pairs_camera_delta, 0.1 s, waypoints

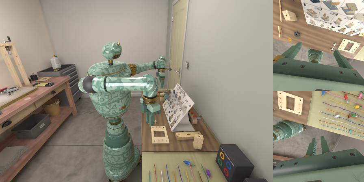R 69 157 646, 5 91 41, 45 35 -82, 17. L 230 -68 1197, 3 91 42, 2 42 -91, 110. Base. Camera 765, -5 -91 -41

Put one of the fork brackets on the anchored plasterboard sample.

R: position x=+0 y=+0 z=+1 rotation rx=+0.1 ry=-0.1 rz=+0.0 | L: position x=+0 y=+0 z=+1 rotation rx=-0.4 ry=+0.3 rz=-0.3 | base forward=+2 left=-8 turn_left=-12.7
